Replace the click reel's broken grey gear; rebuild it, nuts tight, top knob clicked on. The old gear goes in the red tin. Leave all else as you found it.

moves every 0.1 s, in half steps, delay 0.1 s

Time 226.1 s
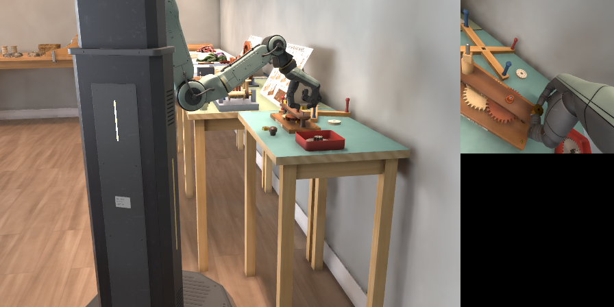C517 R571581661500600500599500516011t523535628i524576630m508554576r487552567e471559619

R500502500
hold
hold
R498500501
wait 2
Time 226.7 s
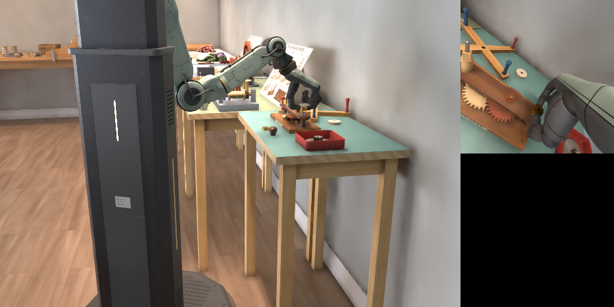C517 R571582661500600500599500516011t523535628i524576630m508554576r487552567e470559619

R500506500499500498500
R500510500499500496500
R499512498
R499508498
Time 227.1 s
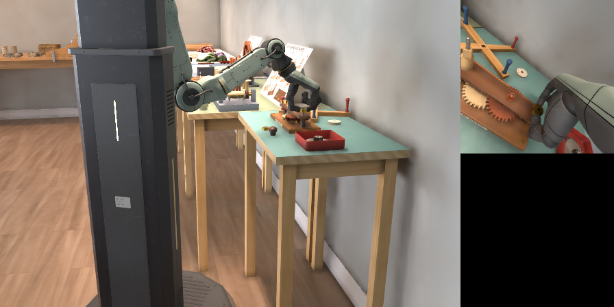C517 R571584661502600499599498516011t523535628i524576630m508554576r487552567e469559618

R500504500
hold
hold
hold
R500504500
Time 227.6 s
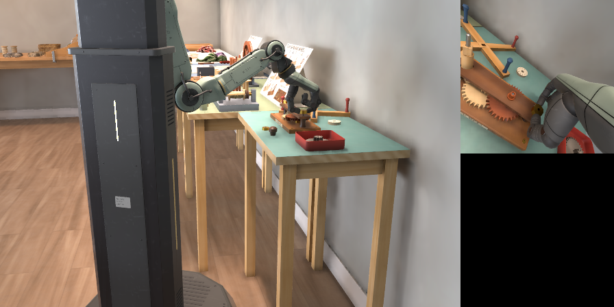C517 R571585661502600499599498516011t523535628i524576630m508554576r487552567e469559618

R500508500
R500510500
R500508500
hold
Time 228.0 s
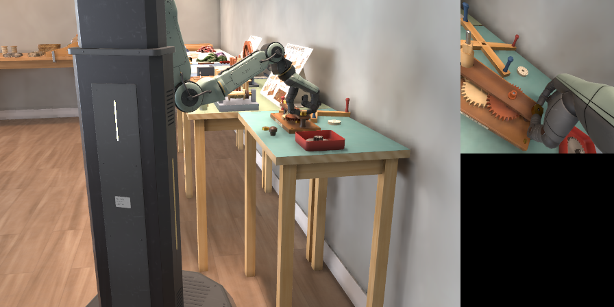C517 R572587661502600499599498516011t523535628i524576630m508554576r487552567e468559618

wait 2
Rt500501500i500497499
Rt500499500i500499500
Ri500501500
hold
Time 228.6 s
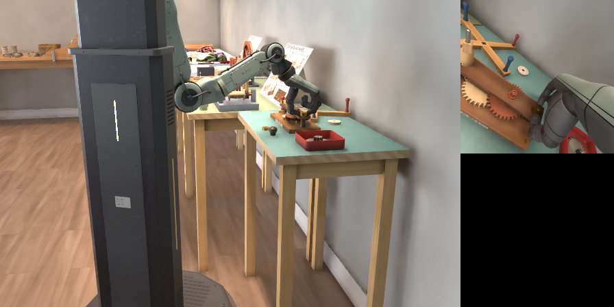C517 R572587661502600499599498516012t523534629i523577631m508554576r487552567e468559618

Rt500499500i500501500
Rt500498500i500501500
Rt500494501i499506499m500500501r500500501
Rt500495500i499507499m500499506r500498505
Rt500497500i499505500m500498509r500499506
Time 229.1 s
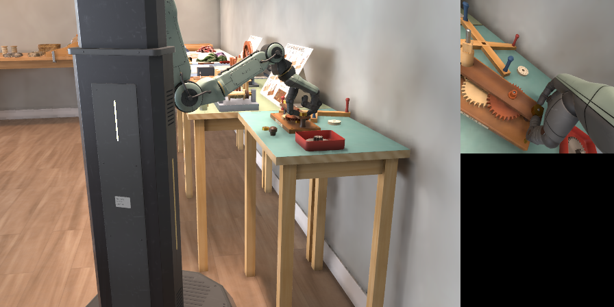C517 R572587661502600499599498516020t522529629i523583630m508553577r487551569e468559618

Rm500498509r500499506
Rm500500507r500499506
Ri500499500m500501505r500498505
Rr500498504
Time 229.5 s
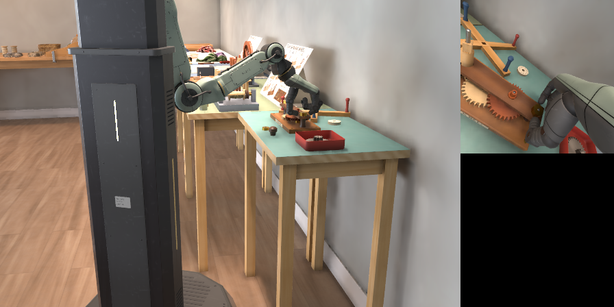C517 R572587661502600499599498516021t522528629i522584630m508552588r487549577e468559618

hold
R500496500m500500501
R500492500r500500501
R500488500
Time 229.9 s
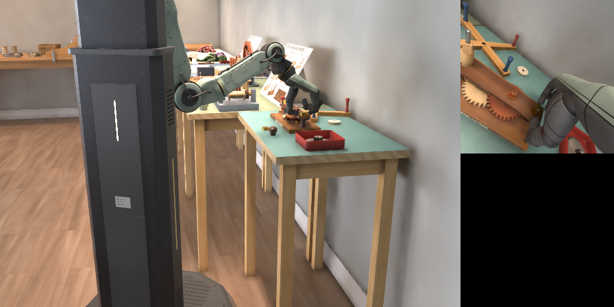C517 R572586661502600499599498516021t522528629i523584630m508552589r487548579e468559618

R500482500
R500482500
R500486500501500504500
R500492500
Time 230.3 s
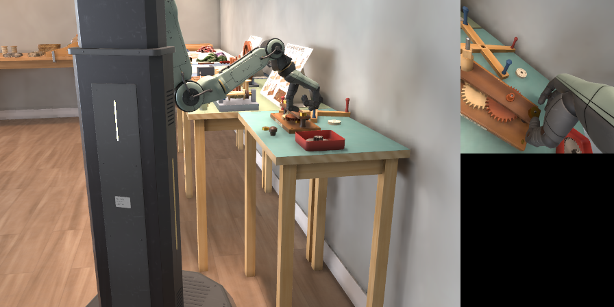C517 R571582661501600500599499516021t522528629i523584630m508552590r487548580e470559619

hold
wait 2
Rt500498505i499505507
Rt500487515i497517517
Rt501471519i497531518
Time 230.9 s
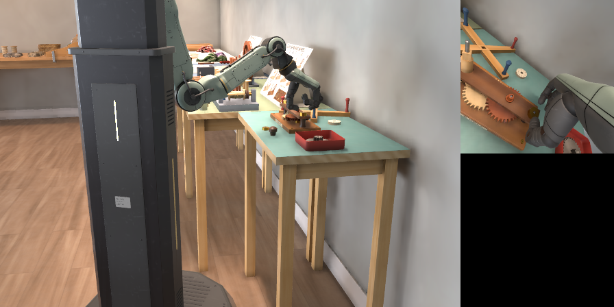C517 R571582661500600500599500516022t522528630i522585632m508552590r487548580e470559619

Rt501466513i499530510
Rt497474504i500522501
hold
Rt497495499
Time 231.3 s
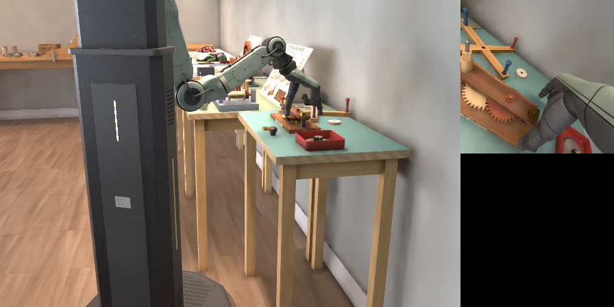C517 R571582661500600500599500516079t521490648i519624649m508552590r487548580e470559619

Rt499498499
Rt499500500i500499500
Rt500504501i500496501
Rt500508501i500494501
